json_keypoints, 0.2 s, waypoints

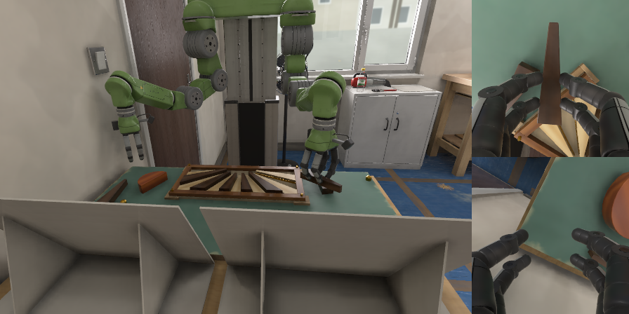R 420 -397 94, 0 0 -100, 85 52 0, 51, tips 19 -34 146, 18 34 146, -18 34 147, -18 -34 147. L 543 249 90, 1 0 -100, 68 -74 0, 16, tips 18 17 145, 18 -16 145, -18 -20 146, -18 20 146. Base. Camera 1261 111 472, -90 -14 -41, -13 99 -4
{"right": {"points": [420.1, -397.1, 214.1, 390.0, -415.7, 94.0, 450.6, -378.3, 94.2], "thumb": [18.8, -33.6, 146.2], "index": [18.4, 33.6, 146.3], "middle": [-18.4, 33.6, 146.8], "ring": [-18.4, -34.2, 146.8]}, "left": {"points": [541.8, 248.7, 209.8, 555.2, 235.7, 89.9, 530.6, 262.6, 89.8], "thumb": [18.1, 16.8, 145.3], "index": [18.4, -15.7, 145.3], "middle": [-18.4, -19.8, 145.9], "ring": [-18.4, 20.0, 146.2]}, "base": [0.0, 0.0, 0.000]}

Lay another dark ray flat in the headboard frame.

{"right": {"points": [420.3, -396.9, 214.0, 390.4, -415.4, 93.9, 450.9, -378.1, 94.2], "thumb": [18.8, -33.7, 146.2], "index": [18.4, 33.2, 146.2], "middle": [-18.4, 33.8, 146.9], "ring": [-18.4, -34.4, 146.8]}, "left": {"points": [522.2, 186.2, 210.2, 531.6, 179.4, 90.2, 514.1, 192.3, 90.1], "thumb": [18.1, 7.5, 141.9], "index": [18.4, -1.1, 139.7], "middle": [-18.4, -2.4, 139.7], "ring": [-18.4, 1.5, 139.3]}, "base": [0.0, 0.1, 0.000]}
